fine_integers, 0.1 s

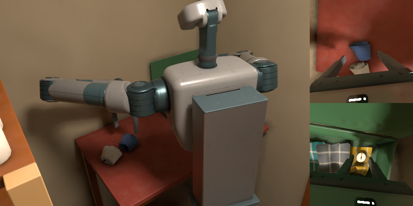R 826 -282 63, 20 3 -98, 28 -96 3, 59. L 484 280 117, 0 0 -100, -72 -69 0, 126. Base. Camera -761 368 980, 85 -18 -50, -25 -97 -7
82642,-28219,6275,30898,4406,3240,5899,48403,28000,11652,28909,-12271,-34,12642,0,0,0

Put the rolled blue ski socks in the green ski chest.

82186,-28360,9755,30814,4409,3190,5899,48407,27994,11660,28909,-12270,-31,12642,6,-7,-1
